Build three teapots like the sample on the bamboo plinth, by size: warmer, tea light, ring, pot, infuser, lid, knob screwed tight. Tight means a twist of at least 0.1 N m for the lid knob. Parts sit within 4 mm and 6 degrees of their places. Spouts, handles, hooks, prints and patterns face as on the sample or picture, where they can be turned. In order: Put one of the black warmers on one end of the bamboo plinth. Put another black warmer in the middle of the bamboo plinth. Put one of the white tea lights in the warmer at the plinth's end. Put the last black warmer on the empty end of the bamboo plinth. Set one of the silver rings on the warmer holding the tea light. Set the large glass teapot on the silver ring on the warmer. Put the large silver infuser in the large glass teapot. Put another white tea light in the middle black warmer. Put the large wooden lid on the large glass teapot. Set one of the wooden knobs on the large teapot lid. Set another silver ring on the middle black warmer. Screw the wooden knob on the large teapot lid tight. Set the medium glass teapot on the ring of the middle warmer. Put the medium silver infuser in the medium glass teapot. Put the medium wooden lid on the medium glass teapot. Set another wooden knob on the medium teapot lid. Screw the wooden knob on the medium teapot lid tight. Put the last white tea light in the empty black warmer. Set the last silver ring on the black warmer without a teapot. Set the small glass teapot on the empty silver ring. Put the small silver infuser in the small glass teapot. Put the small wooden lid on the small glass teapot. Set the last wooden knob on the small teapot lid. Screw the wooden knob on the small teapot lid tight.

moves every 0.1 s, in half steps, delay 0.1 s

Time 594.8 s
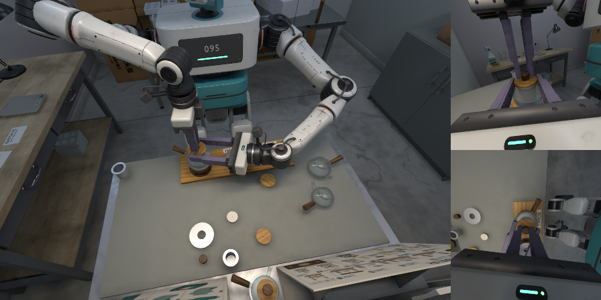C552 R471626353500600500502500600020e402539376 L468630353403512522522500598059e586609391

R500500500500500500510
R500500500500500500509
hold
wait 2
R500498500500472500500
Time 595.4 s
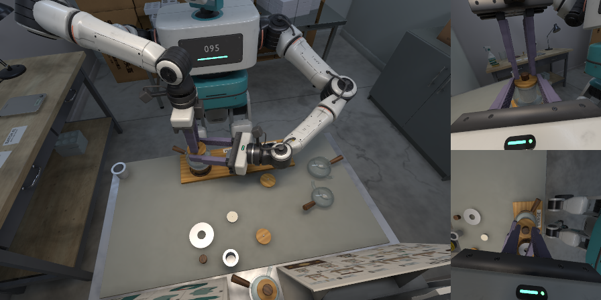C552 R470626353500600500503500600029e402538376 L468630353403512522522500598059e586609391

R500498500500428500500
R500500500500400500500e490524486
R500500500500392500500
R500500500500390500500
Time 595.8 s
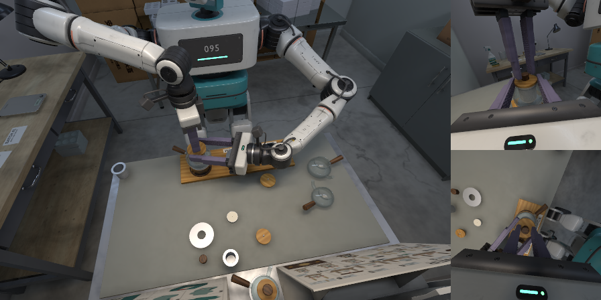C552 R471625353500600500459500591029e400542374 L468630353403512522522500598059e586609391

R501500498500390500500
R500500500500392500500
R500500500500392500500e495520490
R500500500500390500500
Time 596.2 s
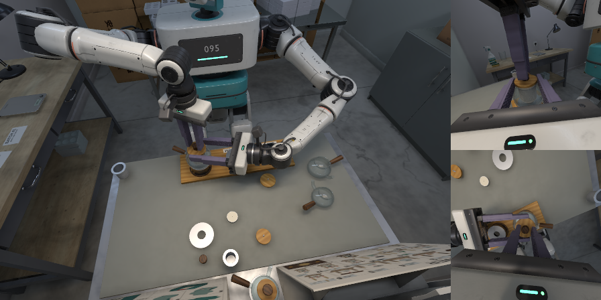C552 R470625353500600500402500521029e398549370 L468630353403512522522500598059e586609391

R502500501500390500500
R500502500500392500500
R500502500500392500500
R500500500500390500500e496518492
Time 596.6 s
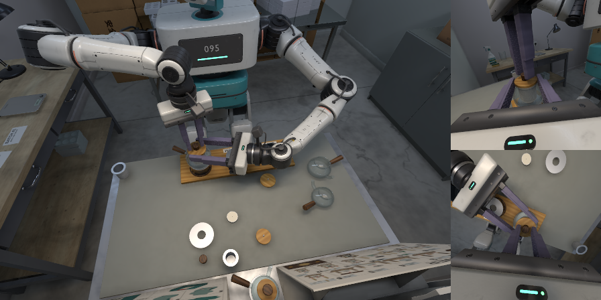C552 R471625353500600500413500452029e397554368 L468630353403512522522500598059e586609391

R500500500500390500500
R500500500500392500500
R500500500502392501500
R500500500500392500500e500516494
